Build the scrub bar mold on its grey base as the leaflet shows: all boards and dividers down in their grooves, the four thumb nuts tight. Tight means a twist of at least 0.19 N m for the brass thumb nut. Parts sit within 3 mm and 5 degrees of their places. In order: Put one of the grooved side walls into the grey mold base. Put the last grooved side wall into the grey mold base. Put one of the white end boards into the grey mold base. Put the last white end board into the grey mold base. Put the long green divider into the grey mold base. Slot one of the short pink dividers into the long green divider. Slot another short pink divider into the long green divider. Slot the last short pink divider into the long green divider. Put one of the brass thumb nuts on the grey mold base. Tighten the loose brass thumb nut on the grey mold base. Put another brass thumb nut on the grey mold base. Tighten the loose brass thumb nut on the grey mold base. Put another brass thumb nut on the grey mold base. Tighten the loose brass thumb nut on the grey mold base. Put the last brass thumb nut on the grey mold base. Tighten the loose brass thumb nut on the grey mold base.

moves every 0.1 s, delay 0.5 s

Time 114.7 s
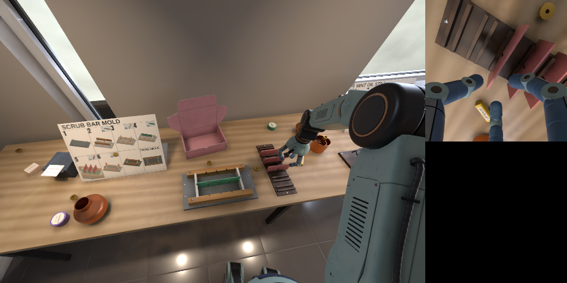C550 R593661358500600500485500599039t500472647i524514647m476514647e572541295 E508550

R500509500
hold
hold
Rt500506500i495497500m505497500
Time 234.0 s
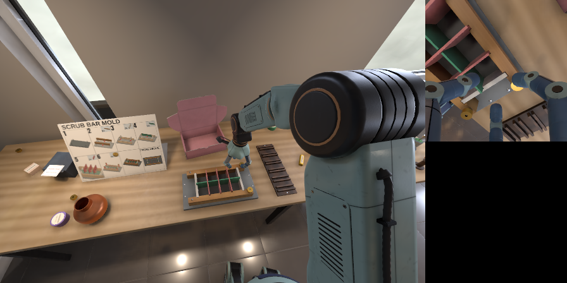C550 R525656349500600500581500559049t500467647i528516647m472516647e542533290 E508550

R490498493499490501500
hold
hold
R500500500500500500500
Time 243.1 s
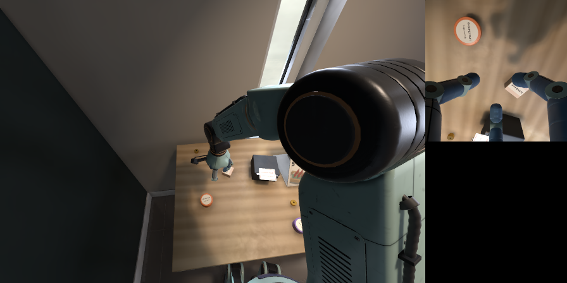C550 R505651336500600500525500597049t500467647i528516647m472516647e534527280 E508550

B499509501
B499508501
B499506500
B499505500
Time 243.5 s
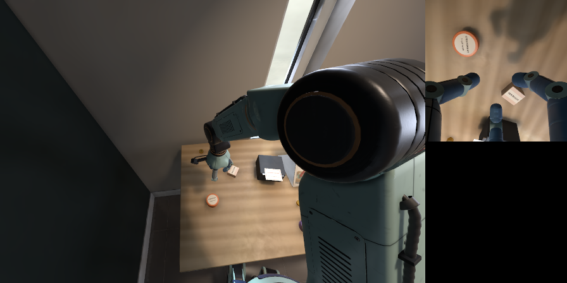C550 R505651336500600500525500597049t500467647i528516647m472516647e534527280 E508550

B500504500
hold
hold
hold
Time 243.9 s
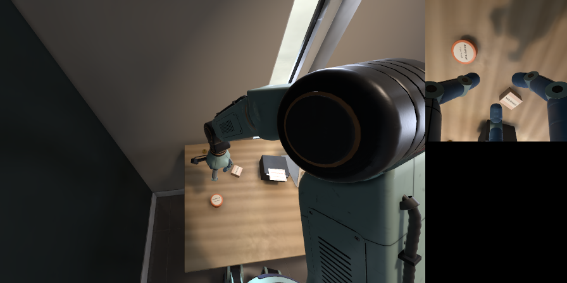C550 R505651336500600500525500597049t500467647i528516647m472516647e534527280 E508550

hold
hold
hold
R497502511500494500500
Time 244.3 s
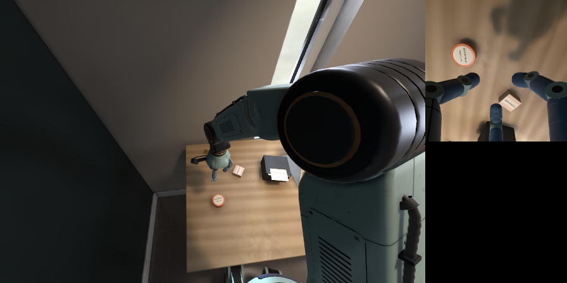C550 R505651336500600500525500597049t500467647i528516647m472516647e534527280 E508550

R493504523500487500500
R489507536500481500500
R487509545500476500500
R487509549500474500500
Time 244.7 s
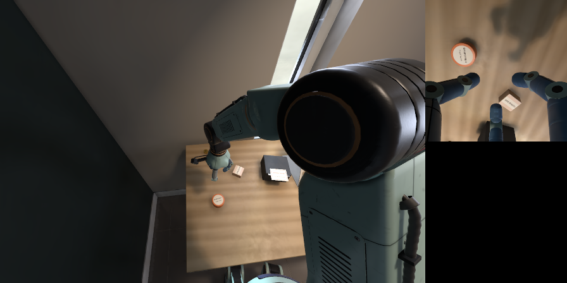C550 R505651336500600500525500597049t500467647i528516647m472516647e534527280 E508550

R486509550500474500500
R485509550501474501500
R485510549501474501500
R486511549501475500500
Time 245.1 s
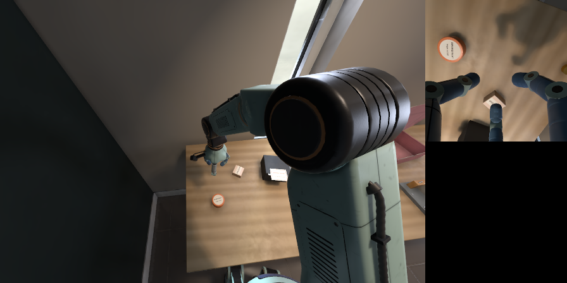C550 R502653345500600500507500600049t500467647i528516647m472516647e531532287 E508550

R487515548501475500500
R490527536501471500500
R493539523501469501500
R497537511501479501500
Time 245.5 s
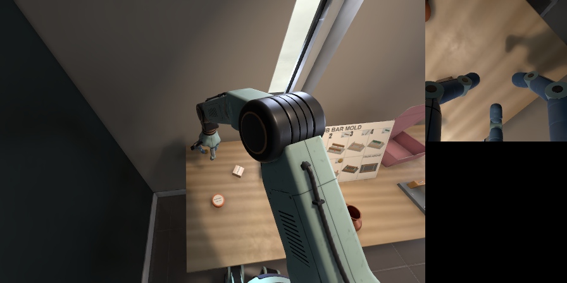C550 R496657367500600499467501595049t500467647i528516647m472516647e526549299 E508550

R499528504501492500500
R500516501
R500505500501500500500
R500500500
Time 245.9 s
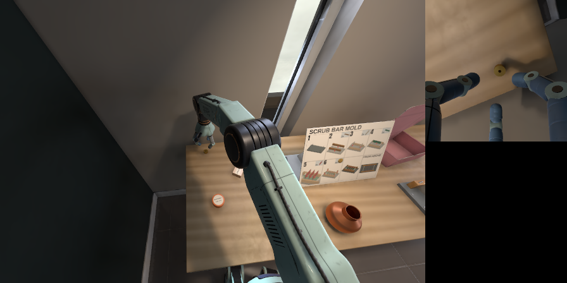C550 R491664386501600499432501573049t500467647i528516647m472516647e521574310 E508550

hold
hold
R500502499
R500504498
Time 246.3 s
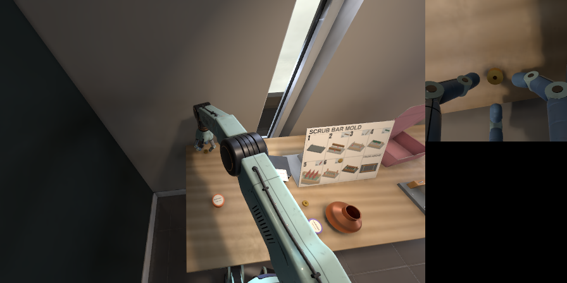C550 R490677389500600499419501559049t500467647i528516647m472516647e520586313 E508550

R501505497
R501505497
R501505498
R500505498
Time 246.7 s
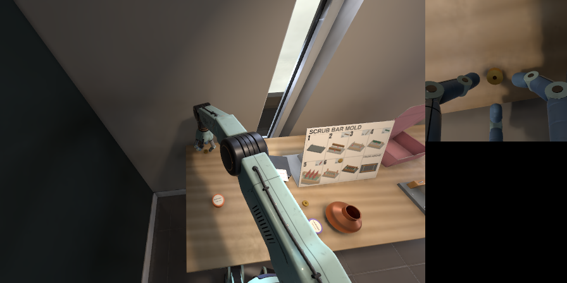C550 R490677389500600500419500559049t500467647i528516647m472516647e520586313 E508550

R500505499
R500505500
R500506500
R500505500
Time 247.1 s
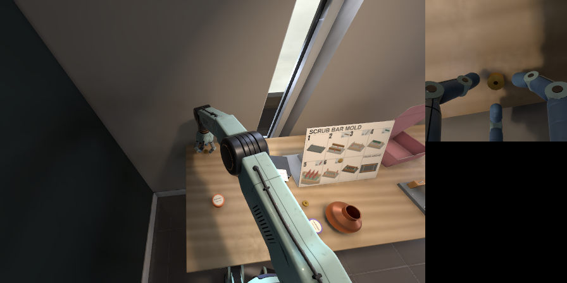C550 R490679388500600500419500559049t500467647i528516647m472516647e520585312 E508550

R500505500
R500505500
R500505500
R500505500
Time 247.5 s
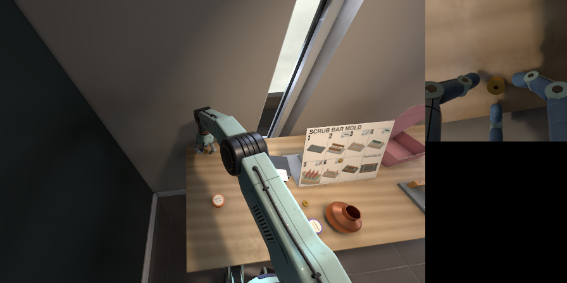C550 R490682387500600500419500559049t500467647i528516647m472516647e520586313 E508550

R500505500
R500500500
hold
hold
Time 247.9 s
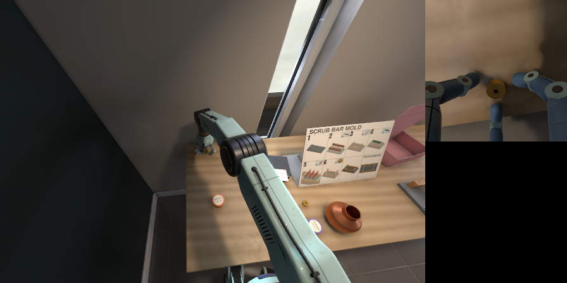C550 R490684387500600500419500559049t500467647i528516647m472516647e520587313 E508550

hold
hold
hold
R500499500t500507500i494497500m506497500
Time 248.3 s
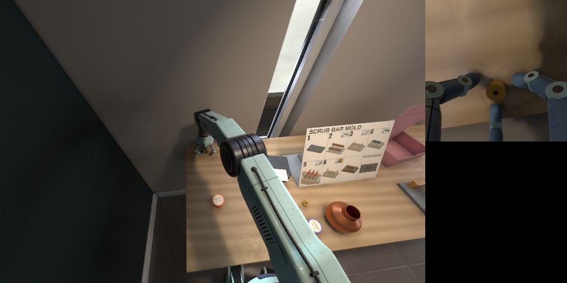C550 R490684387500600500419500559049t500467647i528516647m472516646e520588313 E508550

Rt500512500i490494500m510494500
Rt500512500i489494500m510494500
Rt500512500i489494500m511494500
Rt500503499i497498499m503498499
Rt500505497i493496496m507496496
Rt500508496i489493494m510494494
Rt500509496i489493494m511494495
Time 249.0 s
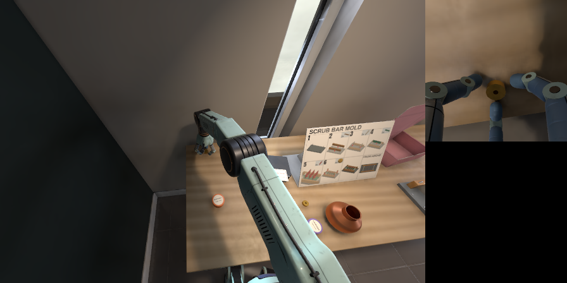C550 R490684387500600500419500559038t500474647i524513647m476513647e520588313 E508550

R500498500t500506498i493496497m506497498
R500488500i494496497
R500476500m506496497
R501462500500497500500
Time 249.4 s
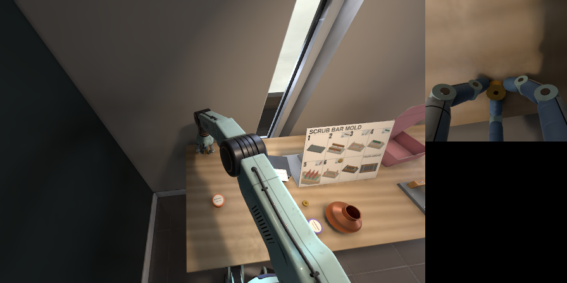C550 R490684387500600500419500559022t500481646i517510646m484509646e520588313 E508550

R501452499500495500500
R502449497500493500500
R505450494499492500500
R515458485499491500500
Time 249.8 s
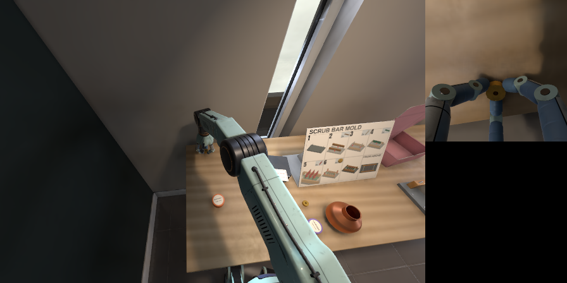C550 R490682387500600500419500559021t500482646i516509646m484509646e520586312 E508550

R525469475500491500500t500507497i492494496m508495496
R532482467500492500500t500506497i493495496m506496496
R536494464499492500500t500507497i492494496m508495496
R539500465499492500500t500508496i491494495m508494496
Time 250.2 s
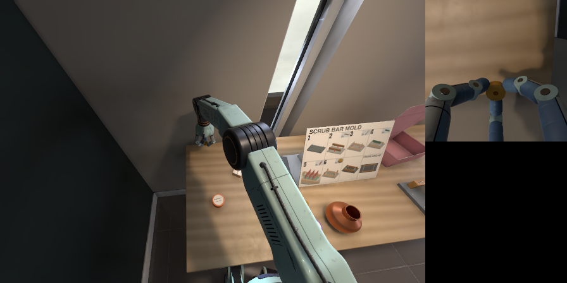C550 R490663387500600501415500553020t500482646i516509646m484509646e522573310 E508550

R541501468499493500500t500509496i490493495m509494496
R543501471499493499500
R546501475499493499500
R547501479499493500500m509494495
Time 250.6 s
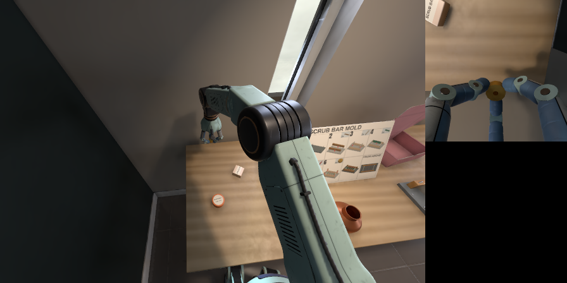C550 R500649377500600501409499542020t500482646i516509646m485509646e529551302 E508550

R549500482499493500500
R550499484499493499500
R550499486499493499500t500507497i492494496m508494496
R549499487500493500500t500508496i491493495m509494495
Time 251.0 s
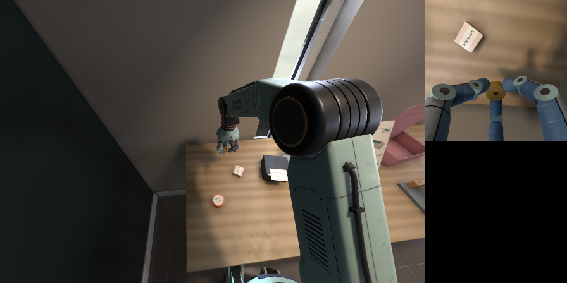C550 R518649363500600501405499531020t500482646i516509646m484509646e538537293 E508550

R550499486500493500500
R551499486499493499500t500506498i494496497m505496498
R549500487499493499500t500507497i493496496m506495497
R550499487500493499500t500508497i491495496
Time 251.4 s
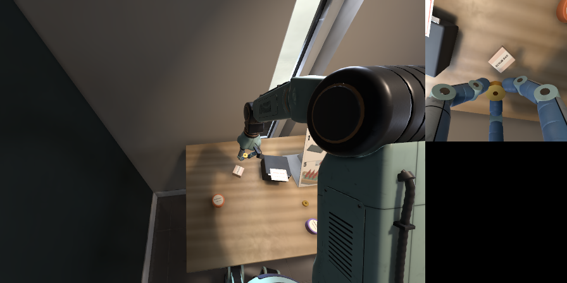C550 R540649354499600500402499521020t500482646i516509646m485509646e548530288 E508550

R550499487500493499500t500509496i491494495m509493495
R550499486500493499500
R549499486500494500500
R549499486500494500500
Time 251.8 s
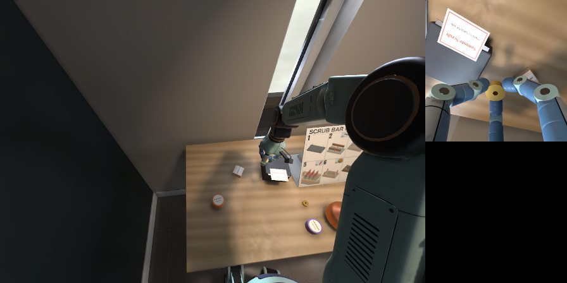C550 R562649348499600500400499510020t500481646i516508646m485509645e558527284 E508550

R550499486499493499500t500508497i493495497m507495497
R550499487499493499500t500507497i495495497m506495497
R550499487500493499500i493495497m507495497
R550499486500493499500i494495497m506495497
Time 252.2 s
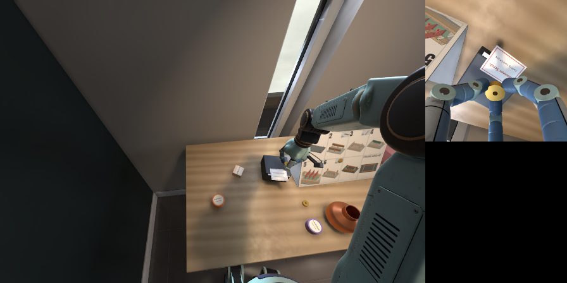C550 R585648342499600500400499499020t500482646i515509645m484508646e566526281 E508550

R549500487500493500500t500508497i493495497m507494496
R550500487500493500500t500506497i495496497m505495497
R549502487500493499500
R545511488500492499500t500507497i494495497m506495497
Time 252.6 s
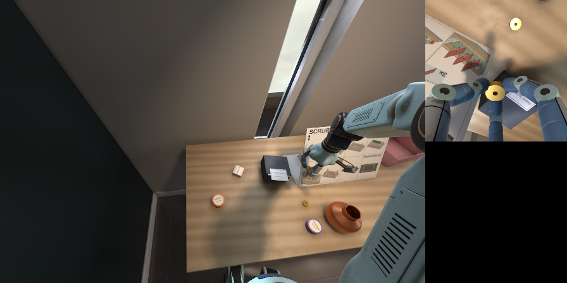C550 R607648336499600500401499489020t500482646i516509646m484509646e576527279 E508550

R538521489500492499500t500508497i493495497m507495496
R525526493500493499500t500507497i495495497
R511524497500495499500t500508497i493495497
R503515500t500509496i492494496m508494496
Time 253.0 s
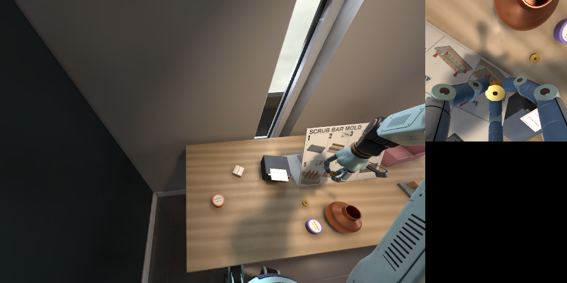C550 R629648330499600500403499478020t500481646i516509646m484508646e586530278 E508550

Rt500508497i493495497m507494497
R500500500500500500500t500506497i495496497m505495497
hold
hold
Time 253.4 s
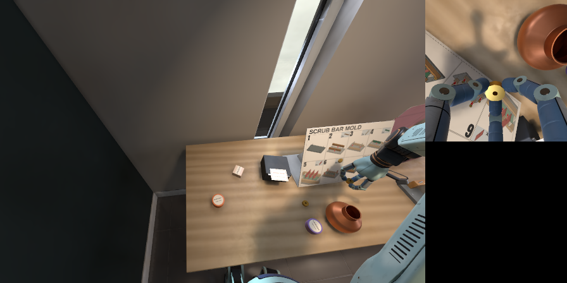C550 R645656326499600500406499466020t500481646i516508646m484508646e596538280 E508550

Rt500507497
B500498500
B500495500
B499491500
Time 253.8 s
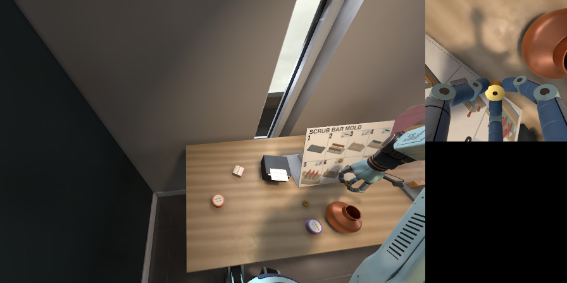C550 R647660326500600500407499464020t500481646i516508646m484508646e598540281 E508550

B498487500
B498484500
B498481499
B498478499
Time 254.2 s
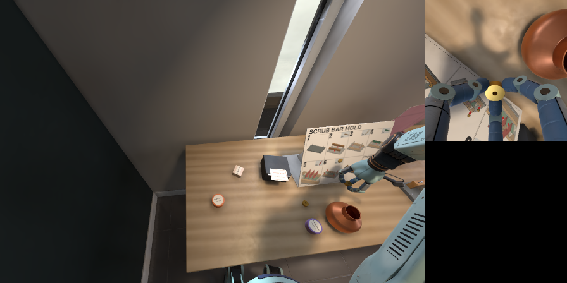C550 R647659325500600500407500464021t500481646i516508646m484508646e598540281 E508550

B498475500
B498472500
B497470499
B497468499
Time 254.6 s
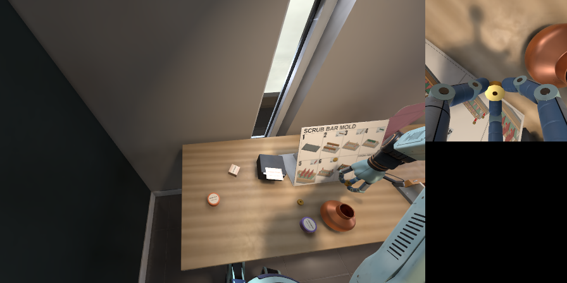C550 R647659326500600500407500464021t500481646i516508646m484508646e597540281 E508550

B497466500
B497464500
B496463499
B496462499
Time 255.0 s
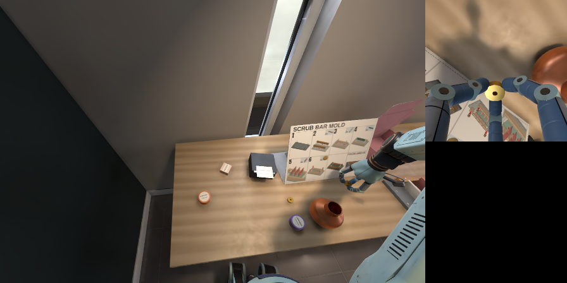C550 R647659326500600500407499465021t500481646i516508646m484508646e596540281 E508550

B497462499
Ri496496498 B497462499
B496462499
B496462500
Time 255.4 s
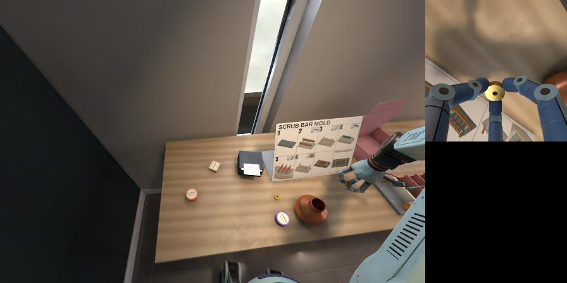C550 R646660325500600500407499465021t500481646i516508646m484508646e596540281 E508550

B497464500
B497465499
B497467499
B497469500
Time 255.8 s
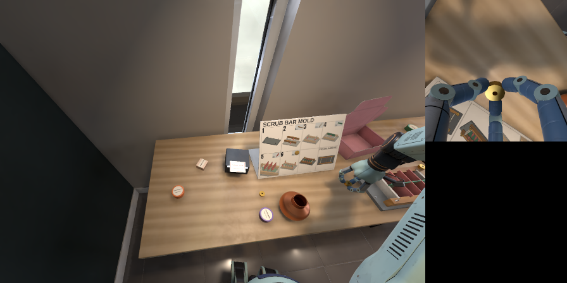C550 R647660325500600500407499464021t500481646i516508646m484508646e596540281 E508550

B497471500
B497473499
B498476499
B498479500
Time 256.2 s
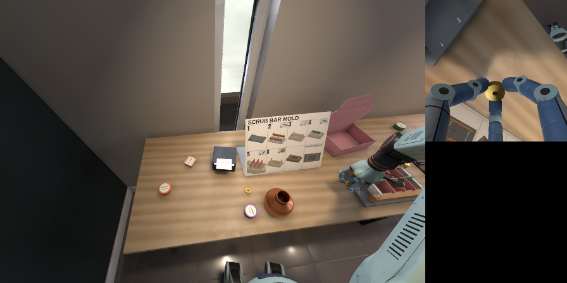C550 R646660325499600500407499464021t500481646i516508646m484508646e596540281 E508550

B498482500
B499486500
B499489500
B499492500
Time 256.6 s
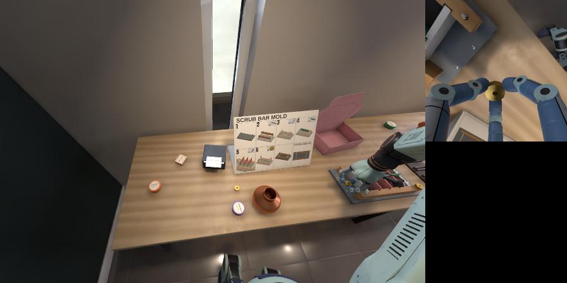C550 R646660326499600500407499464021t500481646i516508646m484508646e596540281 E508550

hold
hold
hold
hold
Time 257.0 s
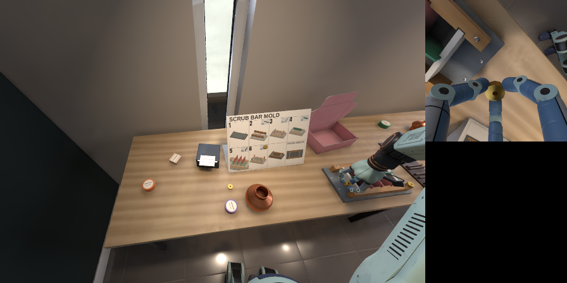C550 R646660326499600500407499464021t500481646i516508646m484508646e597540281 E508550

hold
R508499498500501500500
R516498496500502500500
R526499494500503500500
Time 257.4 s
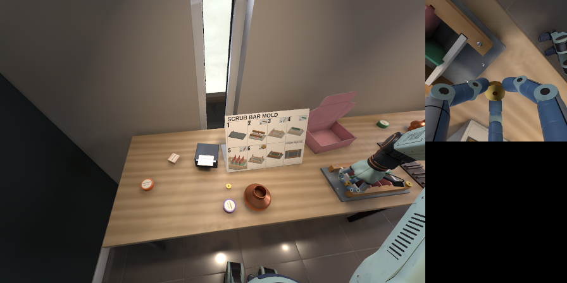C550 R647659326499600500407499464021t500481646i516508646m484508646e598540281 E508550

R531501493500504500500
R524507494500504500500
R513511497500503499500
R505508500501502499500
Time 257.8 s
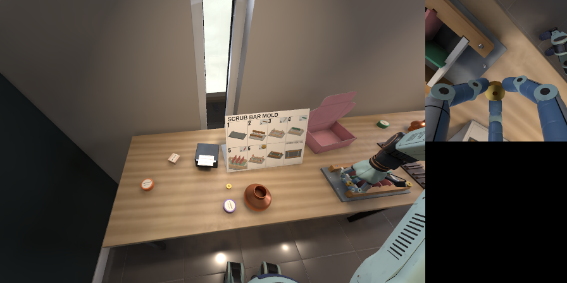C550 R649659325500600500406500466021t500481646i516508646m484508646e599540280 E508550

R501502500
hold
hold
hold
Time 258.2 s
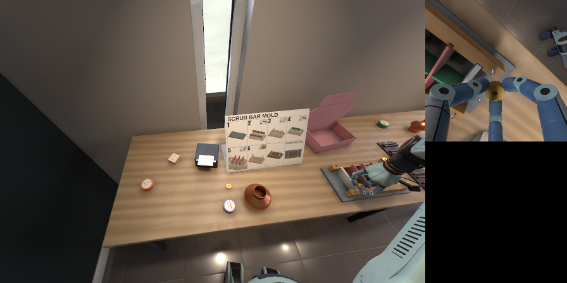C550 R660661322499600500404499471021t500481646i516508646m484508646e605545280 E508550

R500502500500499500500
R500505499500497500500
R501506499500496500500
R501505499500497500500
R501505499500497500500
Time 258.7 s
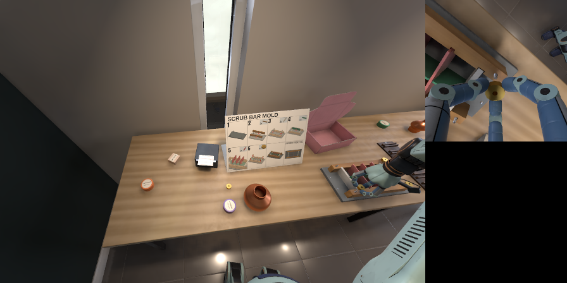C550 R660662322500600501404500472021t500481646i516508646m484508646e606546280 E508550

R501505499500496500500
R500505499500496500500
R500506499
R500506500
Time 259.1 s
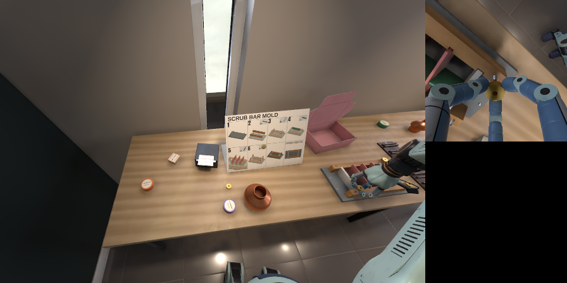C550 R661664322500600500405500468021t500481646i516508646m484508646e607547280 E508550

R500505500t500508497m504495498
R500505500
R500506500
R500506500
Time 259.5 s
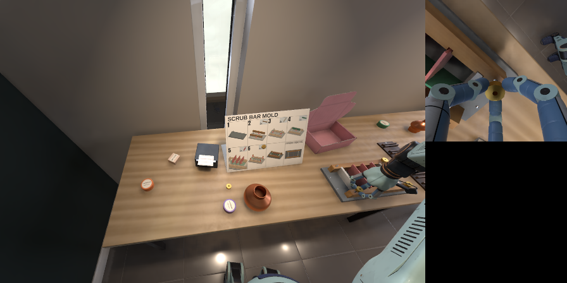C550 R661666322500600500407500463021t500481646i516508646m484508646e607548280 E508550

R500500500i495496498m506495497
Rt500509496i494495497m507494496
hold
hold
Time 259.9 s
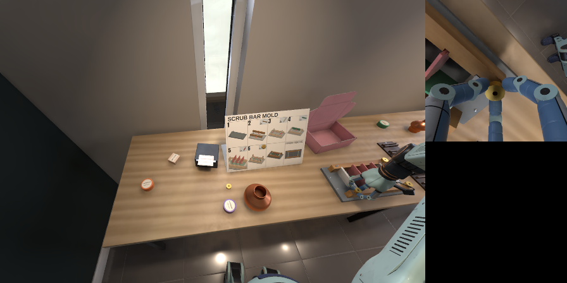C550 R661669322500600500407500463021t500481646i516508646m483508646e608549281 E508550

hold
hold
R499500500500523500500t500507497i496496498m505495497
R499500500500546500500t500508497i495496498
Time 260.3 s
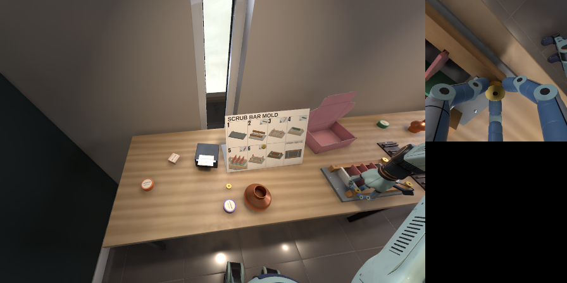C550 R661669322500600500407500463020t500482646i516508646m484508646e608550281 E508550

R500500500500554500500t500509496i494496497m506494496
R500500500500554500500t500510496i492495497m508493496
R500500500500553500500t500511495i491494496m509492495
R500500500500553500500i491494495m510492494
R500500500500554500500
R500500500500553500500
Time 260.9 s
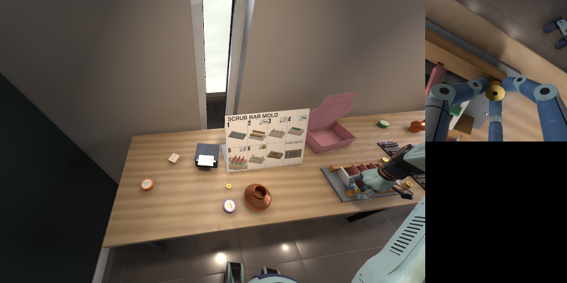C550 R661669322500600501400500496021t500481646i516508646m484508646e608549281 E508550

R500500499500554500500
R500500499500554500500
R500500499500554500500
R499500499500555501500
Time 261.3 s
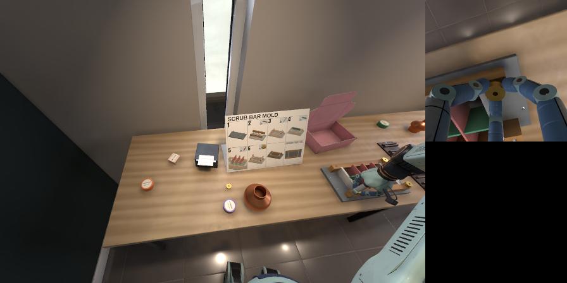C550 R661669322500600501430500571020t500482646i515508646m484509646e608549281 E508550

R499500499500553501500
R500500499500553500500
R499500499500554500500
R499500499500553500500
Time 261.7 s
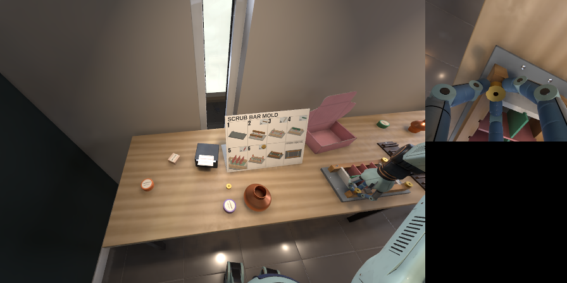C550 R661669322501600500503500600020t500483645i516509646m484509646e608549281 E508550

R499500499500554500500
R499500499500554500500
R499500499500553500500i489493495m509489495
R499500499500554500500
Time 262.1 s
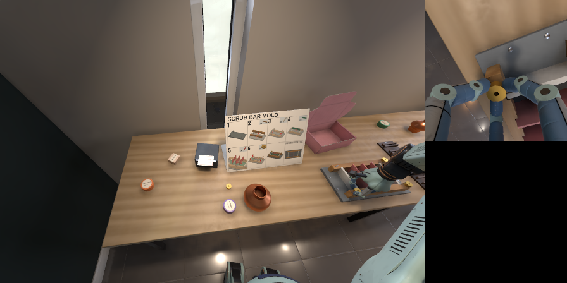C550 R661669322500600500576500565020t500483645i516509646m484510645e608550281 E508550

R499500499500555500500
R499500500500555500500
R499500500500555500500
R499500499500553500500
